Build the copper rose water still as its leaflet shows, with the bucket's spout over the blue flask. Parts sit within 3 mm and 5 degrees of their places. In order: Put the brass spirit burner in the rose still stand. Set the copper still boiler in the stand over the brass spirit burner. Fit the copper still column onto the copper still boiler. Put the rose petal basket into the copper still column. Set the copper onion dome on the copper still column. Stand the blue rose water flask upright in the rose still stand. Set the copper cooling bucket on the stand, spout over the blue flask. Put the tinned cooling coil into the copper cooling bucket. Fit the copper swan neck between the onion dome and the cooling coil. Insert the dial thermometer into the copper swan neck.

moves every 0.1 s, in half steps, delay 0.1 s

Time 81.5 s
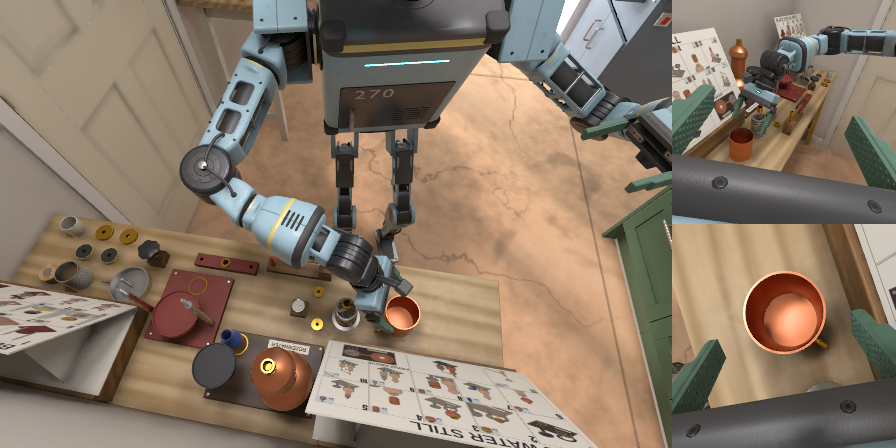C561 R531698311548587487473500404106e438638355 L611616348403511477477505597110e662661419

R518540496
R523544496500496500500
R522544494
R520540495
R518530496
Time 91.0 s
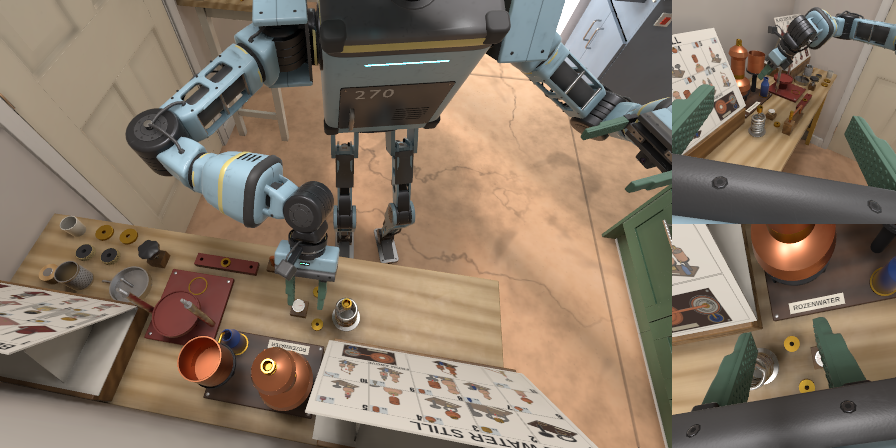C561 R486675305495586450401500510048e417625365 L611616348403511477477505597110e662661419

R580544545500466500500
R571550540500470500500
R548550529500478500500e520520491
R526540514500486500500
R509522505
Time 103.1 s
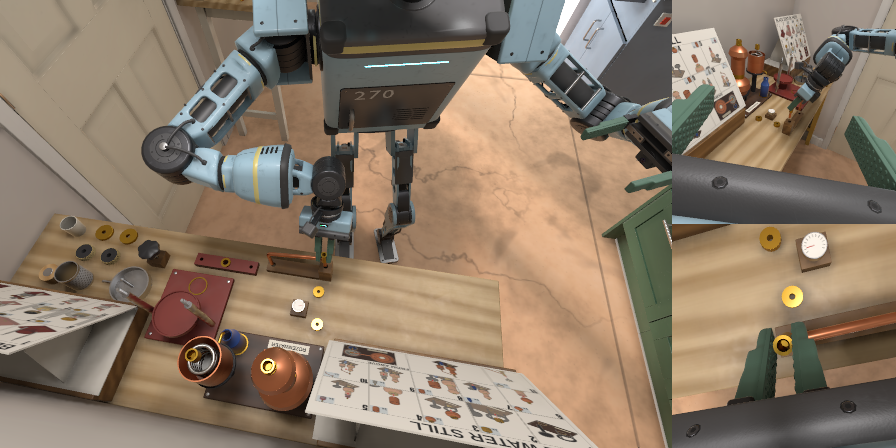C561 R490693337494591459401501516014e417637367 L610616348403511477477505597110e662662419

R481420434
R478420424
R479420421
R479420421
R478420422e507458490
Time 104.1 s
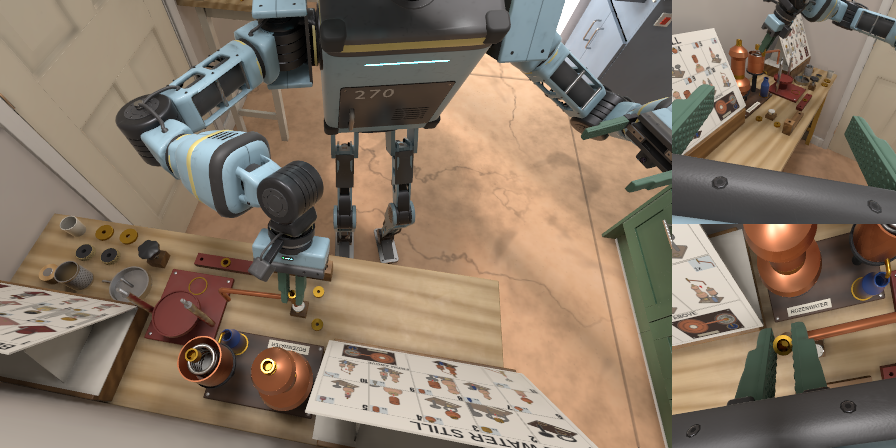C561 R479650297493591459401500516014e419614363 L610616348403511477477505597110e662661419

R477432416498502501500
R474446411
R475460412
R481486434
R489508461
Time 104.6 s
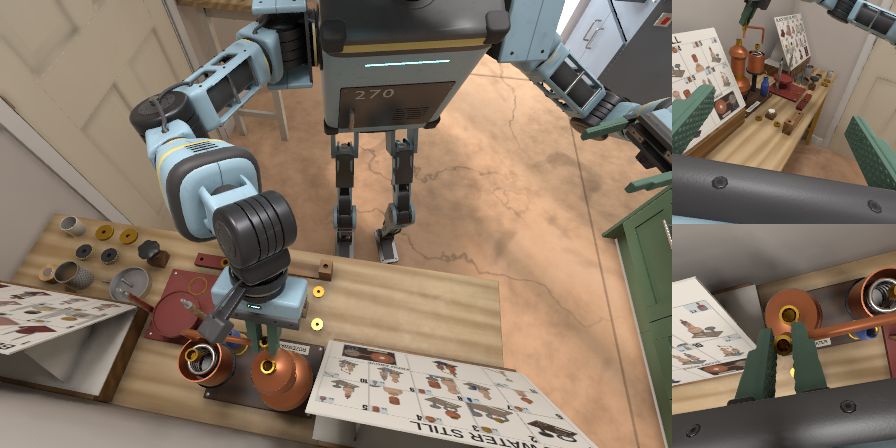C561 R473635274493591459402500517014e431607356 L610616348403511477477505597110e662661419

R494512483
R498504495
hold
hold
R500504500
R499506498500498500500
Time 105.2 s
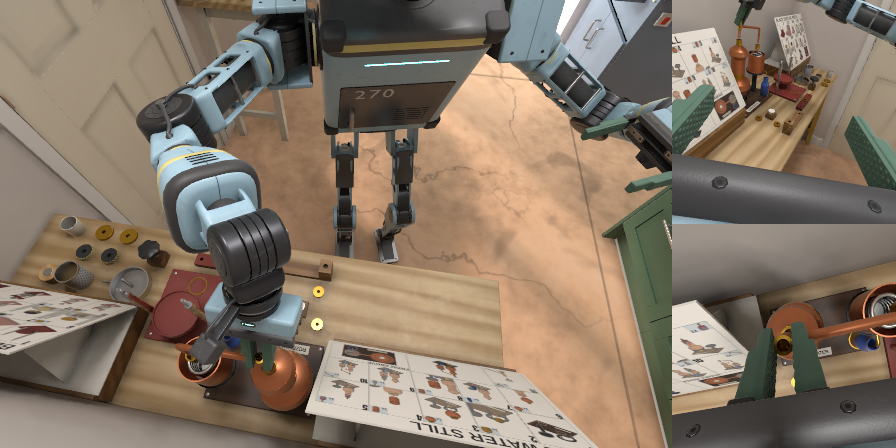C561 R472637270492590458402500517014e434607355 L611616348403511477477505597110e662661419

R497508499
R498510501
R500512500
R500512500
R500510500
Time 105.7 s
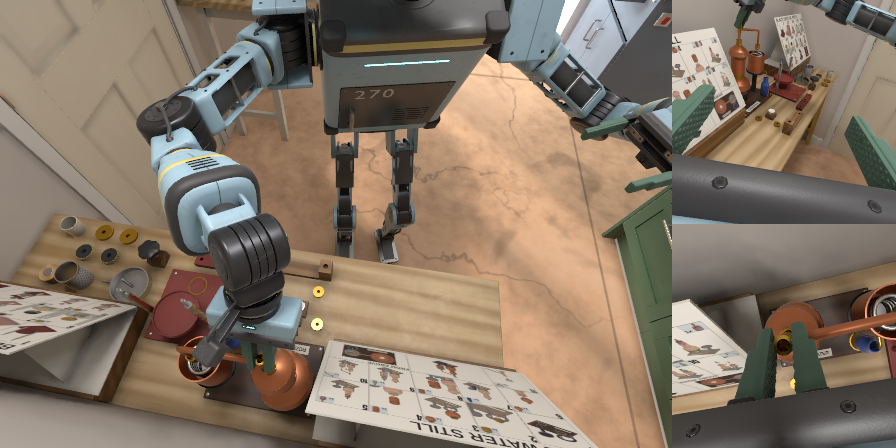C561 R472640270493590458401500516014e433609355 L610616348403511477477505597110e662661419

R500510500
R500512500
R500512500
R500510500
R500506500
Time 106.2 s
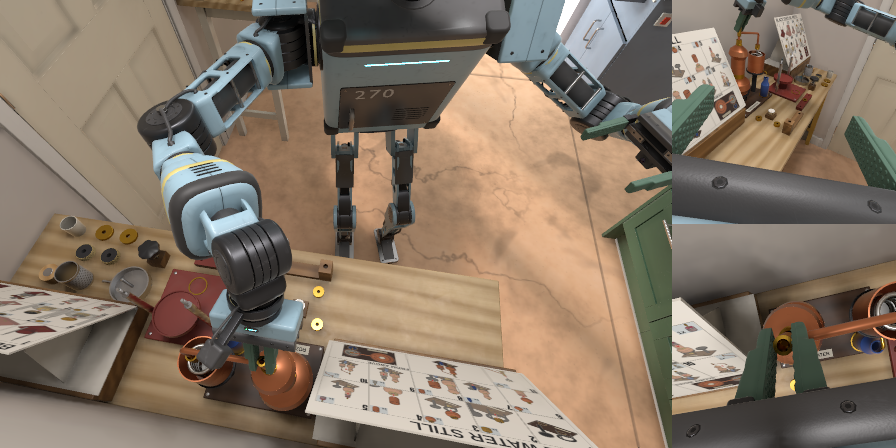C561 R472643270493591458401500517014e432610355 L610616348403511477477505597110e662661419

hold
hold
R500504500502500499515
hold
hold
hold
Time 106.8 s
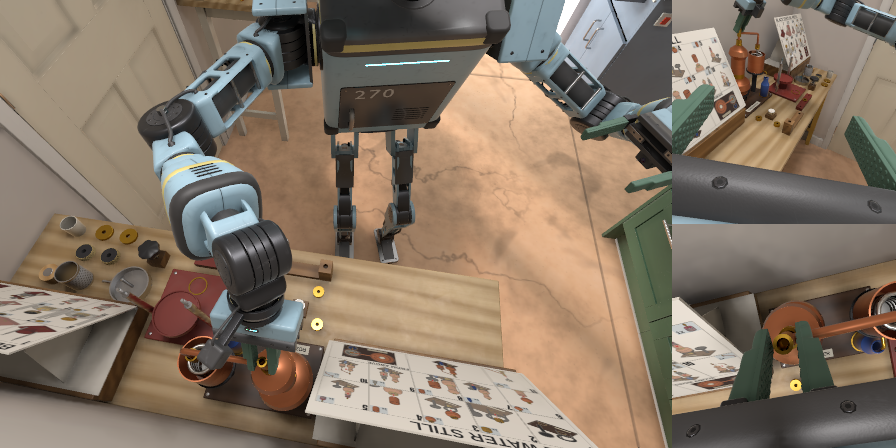C561 R472643270493591458401500517020e432611355 L611616348403511477477505597110e662662419

hold
hold
R500500500500500500471
hold
hold
hold
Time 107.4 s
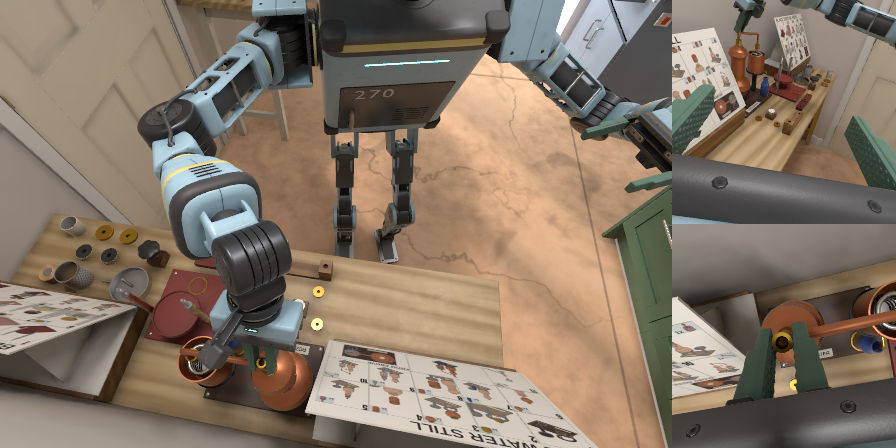C561 R472643270493591458401500517014e432611355 L610616348403511477477505597110e662661419

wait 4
R500500500
R501498502
hold
R501498502498500501500
hold
R498502501
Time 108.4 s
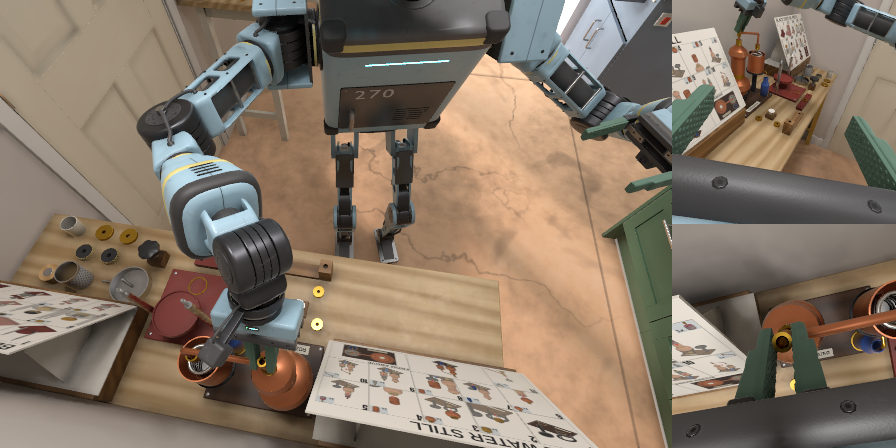C561 R472643271493591458401500517014e432611355 L611616348403511477477505597110e662662419

hold
R500502500
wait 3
R500502500500500500515
hold
R500500500
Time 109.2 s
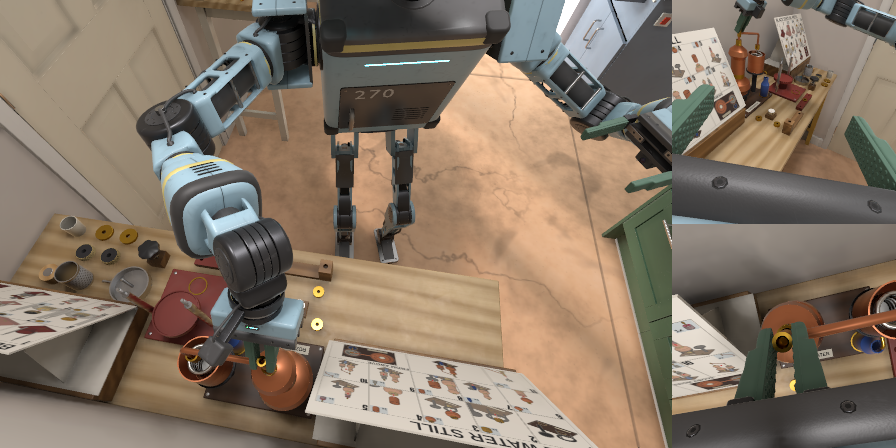C561 R472644271493590458401500517021e432611356 L610616348403511477477505597110e662661419

hold
hold
hold
R502482504
R502470510
R503488525500496500500
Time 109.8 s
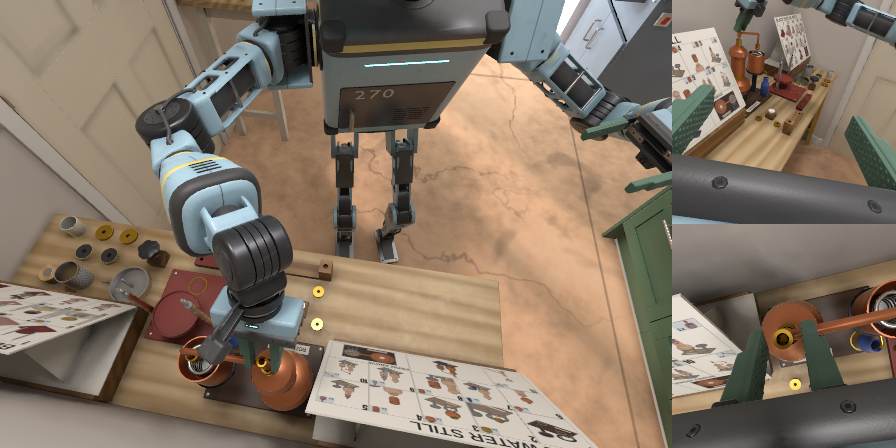C561 R472641271493590458401500517029e432610356 L610616348403511477477505597110e662662419

R500524539500494500528
R500556548498494501500
R503574554498492501500e450532530
R503584556498488501500e451534531
R502586556497488499500e455536532
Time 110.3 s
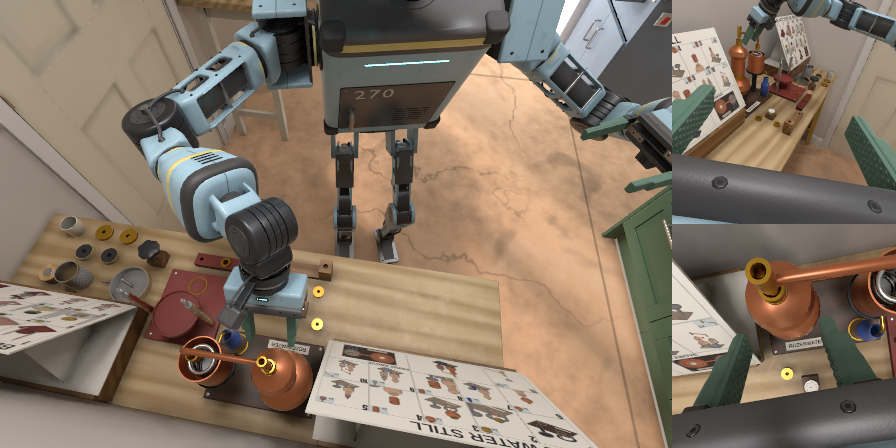C561 R473652283495590456401500510057e422614361 L610616348403511477477505597110e662662419

R501588555497486499500
R503586554498486501500
R503586554498486501500
R504586551497486499500
R502588552497486499500
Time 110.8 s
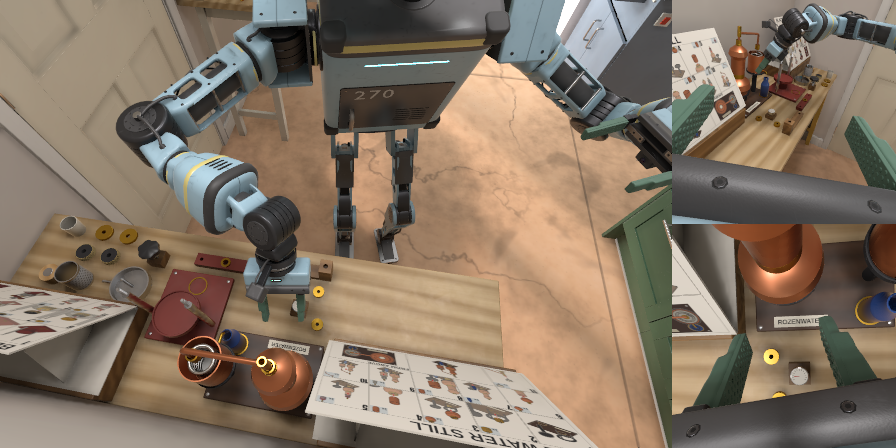C561 R473676298501589453400500497057e412625370 L611616348403511477477505597110e662662419

R502588552496486502500
R502588552496488502500e480530529
R504586551497488499500e485524525
R502578547497490499500
R501568541498492501500
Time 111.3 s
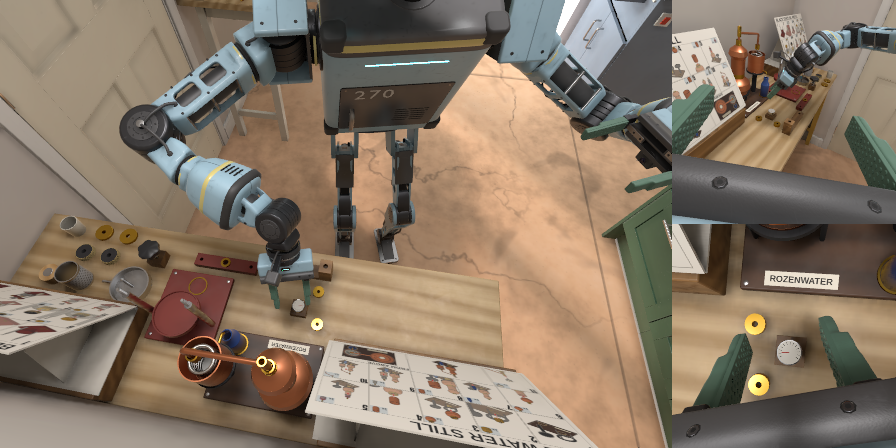C561 R474697311507587451401500487057e406633378 L611616348403511477477505597110e662662419

R501556535500494500500
R501544526500496500500
R500526515
hold
hold
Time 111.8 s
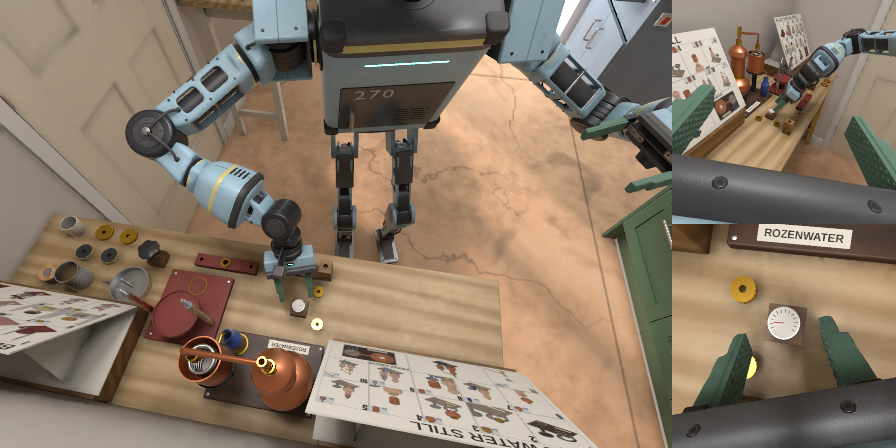C561 R474711320509587451402500482057e405639382 L610616348403511477477505597110e662662419

hold
R503512492
R505526487499498498500
R506534484
R502534481
R503528483
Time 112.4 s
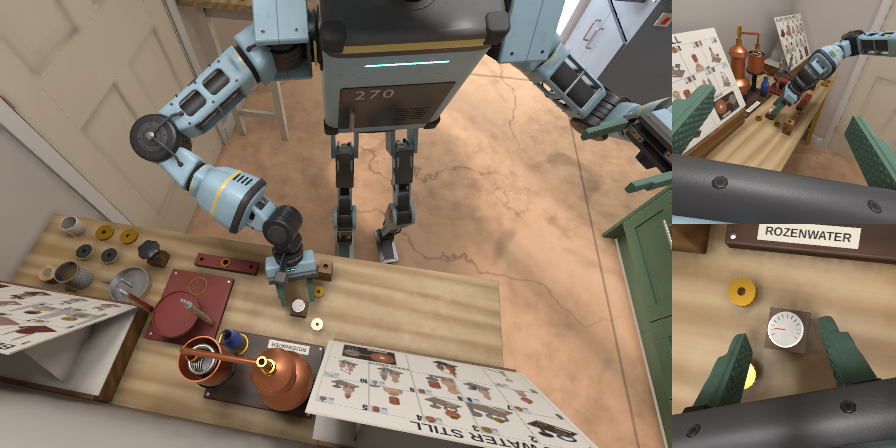C561 R475715317510587451402501481057e406641380 L610616348403511477477505597110e662662419

R503520488
hold
hold
R498500501
R498500501500500500460
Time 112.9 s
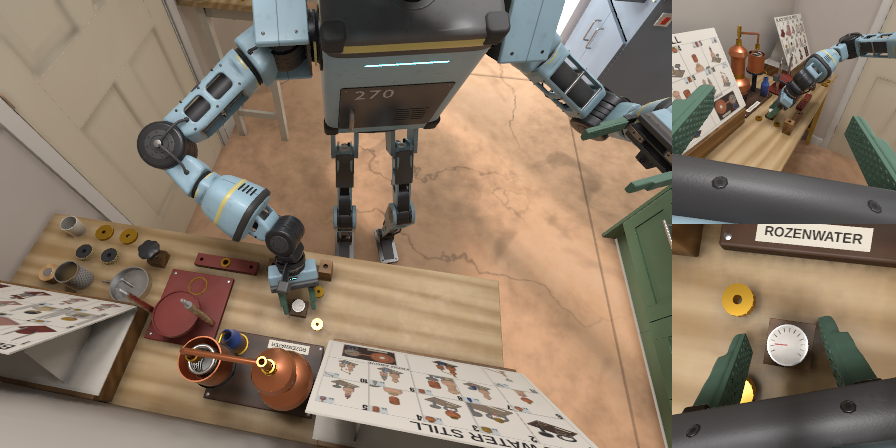C561 R476720315510586451402501481057e409644379 L610616348403511477477505597110e662662419

R500500500500500500460
R500500500500500500460
R500500500500500500462
hold
hold
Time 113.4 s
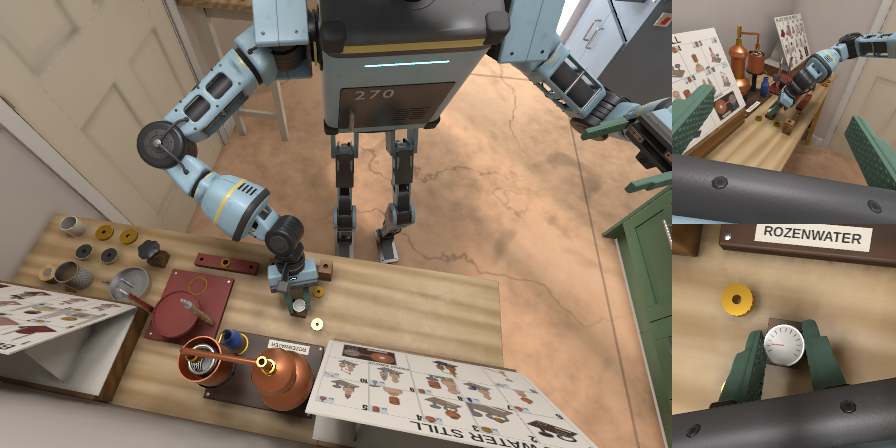C561 R476720315510586451402501481031e408644379 L610616348403511477477505597110e662662419

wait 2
R500482500e498488496
R500460500e494476496
R502438499e490468498
R502424499
R500408496
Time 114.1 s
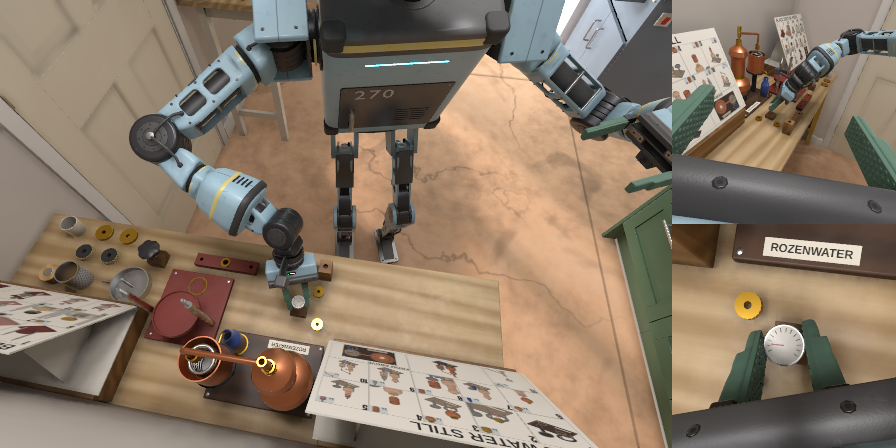C561 R476710315510586451402500481031e407639379 L610616348403511477477505597110e662662419

R498396492
R499392487
R500392485e497454493
R499394478e499452489
R498394472
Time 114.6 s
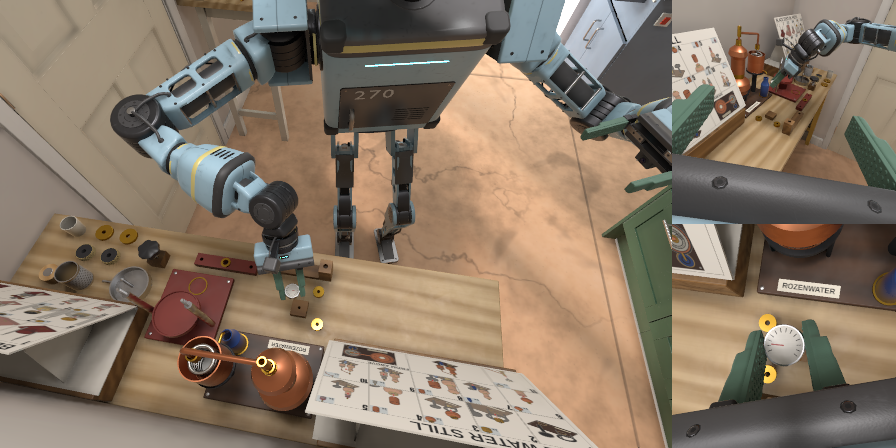C561 R476685312510586451402500481031e404628379 L610616348403511477477505597110e662662419

R498398468
R498398461
R497404451
R496408443502500499500
R495414436e533462467
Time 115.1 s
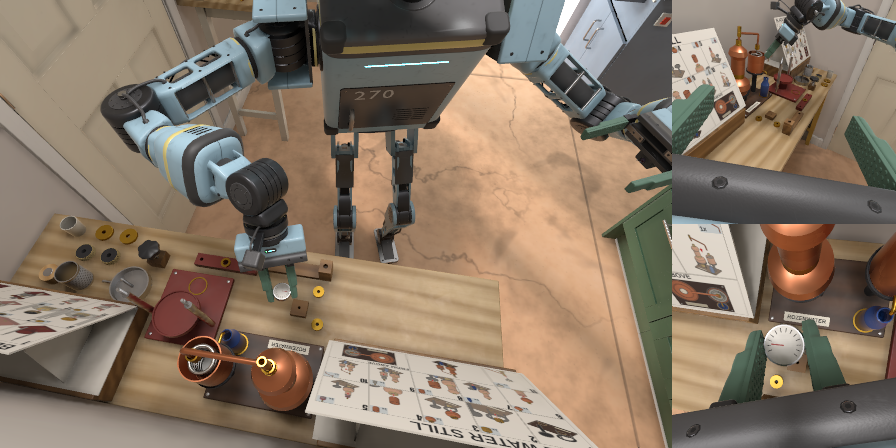C561 R475657302510587451402500481031e407618374 L610616348403511477477505597110e662662419

R496418429e539464465
R495424423e541468466
R494430419e551468461
R494434419e554466464
R494446424
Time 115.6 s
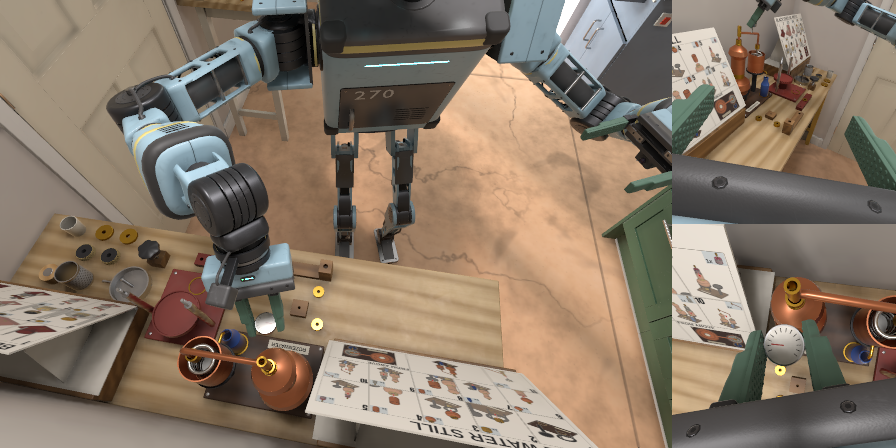C561 R473634280510587452402500481031e418609364 L610616348403511477477505597110e662662419

R495480445
R496508467
R495514485
hold
hold
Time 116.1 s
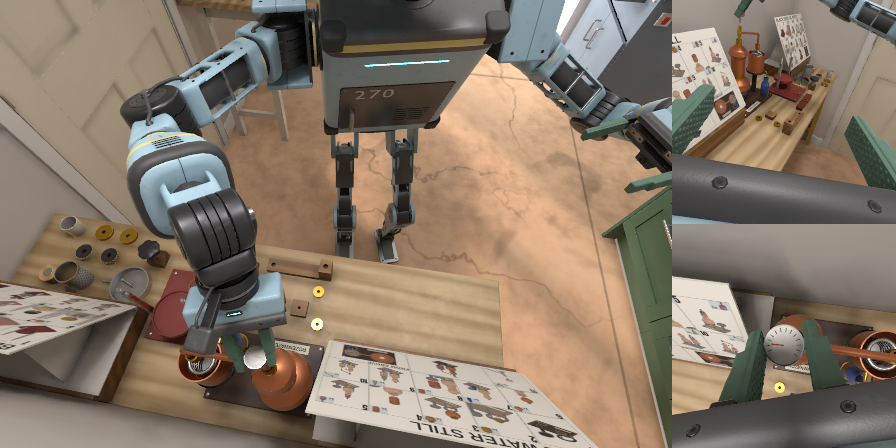C561 R472630270509587451402500481031e427606359 L610617348403511477477505597110e662662419

hold
R500504500499500498500
R501506502500500496500
R501508502
R500510500
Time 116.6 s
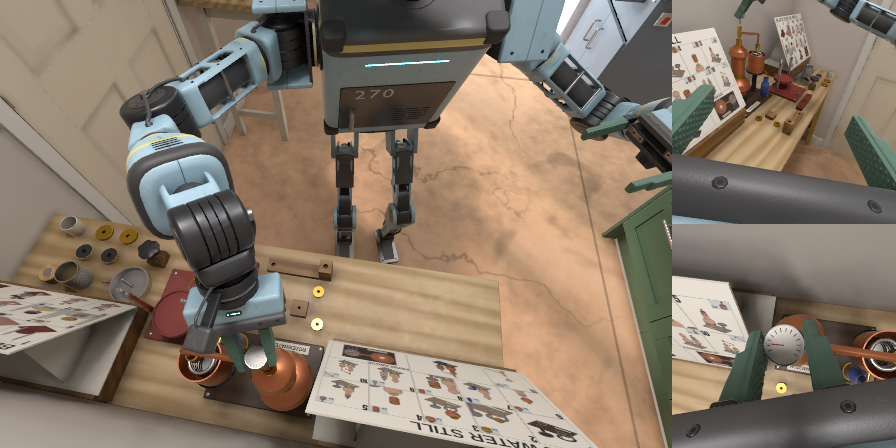C561 R472631270511587451402502481031e426607359 L610616348403511477477505597110e662662419

R500512500
R500512500
R500512500
R500512500
R500512500
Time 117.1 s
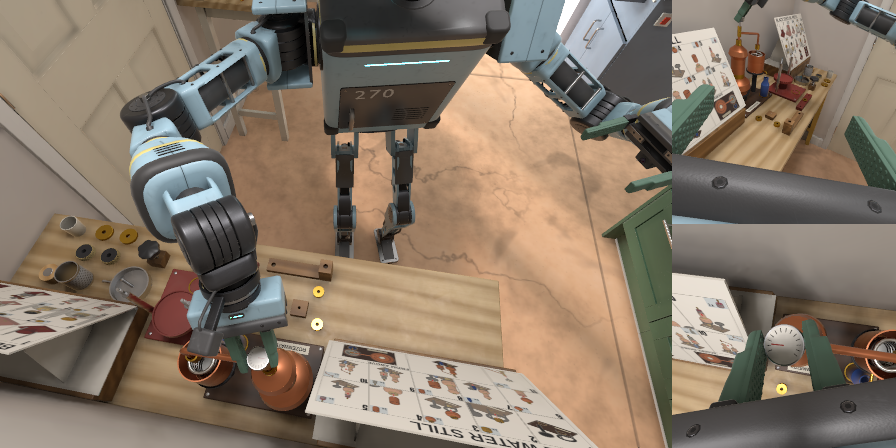C561 R472634270511587451402502481031e426608359 L610616348403511477477505597110e662661419

R500512500
R500512500
R500510500
R500510500
hold
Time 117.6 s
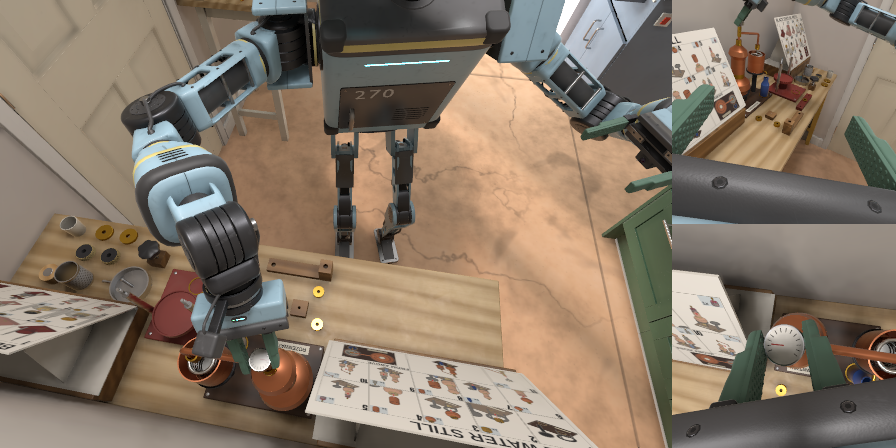C561 R472637270511587451402502481031e425610359 L610616348403511477477505597110e662661419

R500504500
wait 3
R497502499500500500515
hold
R500502500
hold
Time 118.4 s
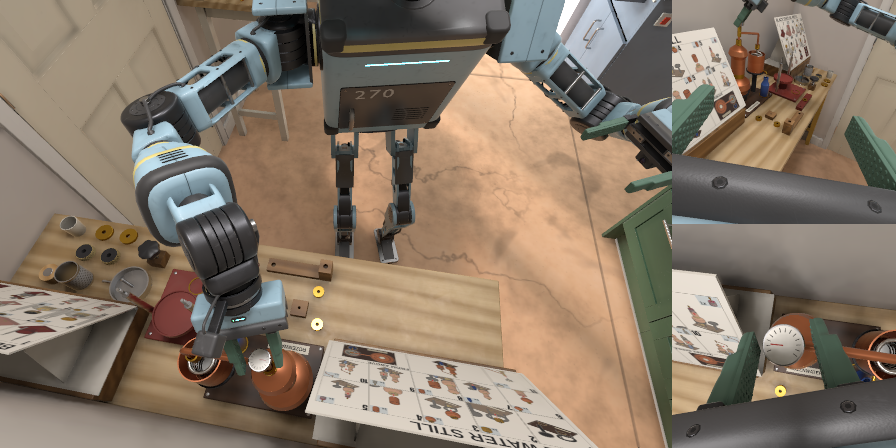C561 R472638270511586451402502481043e425610359 L611616348403511477477505597110e662662419

hold
hold
hold
R500484504
R499470512
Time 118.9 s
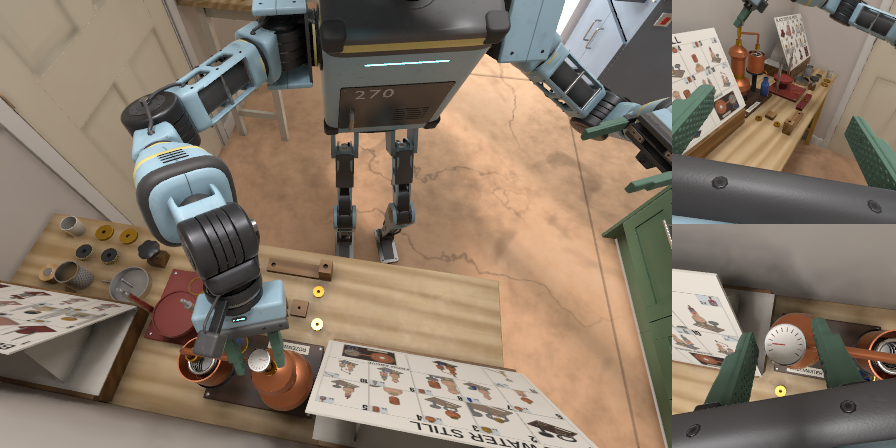C561 R472638270511586451402502481046e425610359 L610616348403511477477505597110e662661419

R502474532
R506492552497504499524
R509512568496506500500
R513528577494508501500
R515536581494510501500
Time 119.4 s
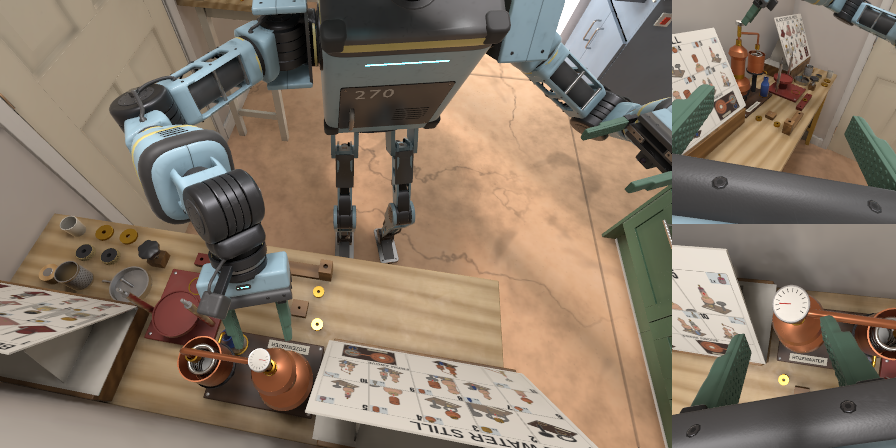C561 R473634278511586449402502483059e418609364 L611616348403511477477505597110e662661419

R515540581494510501500
R515538577496508500500e470510527
R514536568496506502500e477506522
R512528550498504501500
R509520533500504500500
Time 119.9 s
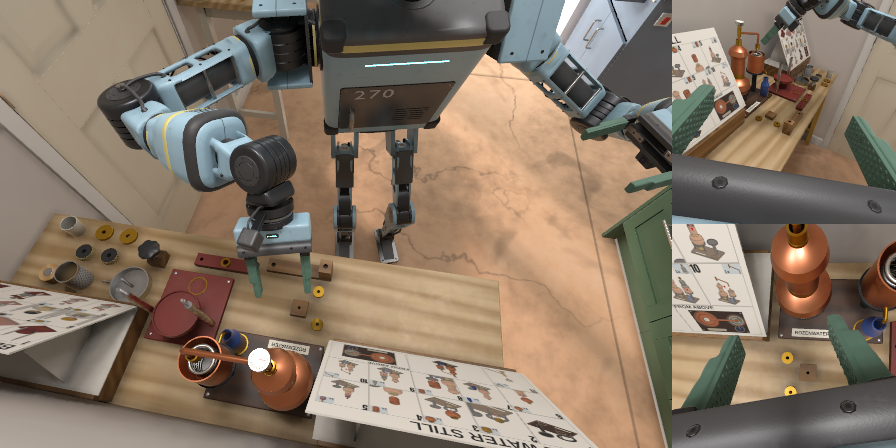C561 R477644300506582444400501491070e409613372 L610616348403511477477505597110e662662419

R503510516
hold
R500500500
hold
hold
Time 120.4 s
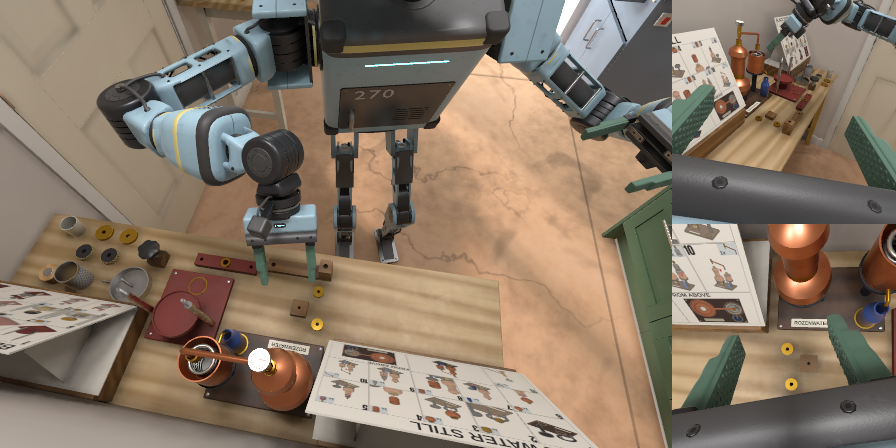C561 R478647306504582443400500493070e408614373 L610616348403511477477505597110e662662419

hold
hold
hold
hold
hold
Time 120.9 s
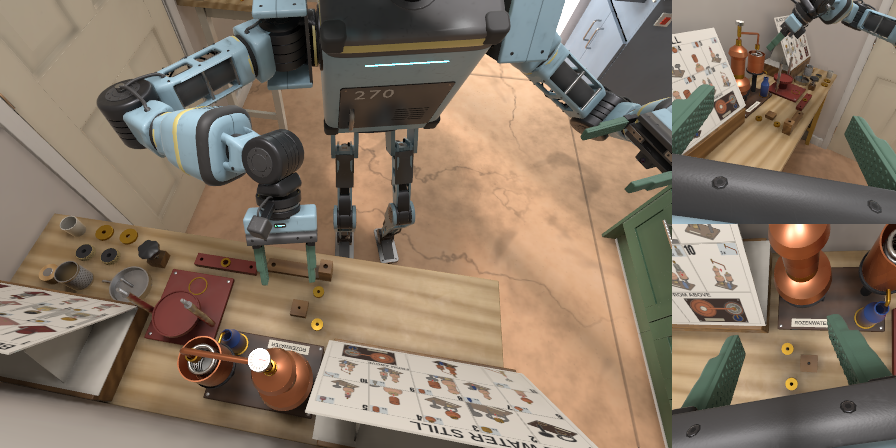C561 R478647306504582443400500493070e408614373 L610616348403511477477505597110e662662419

done
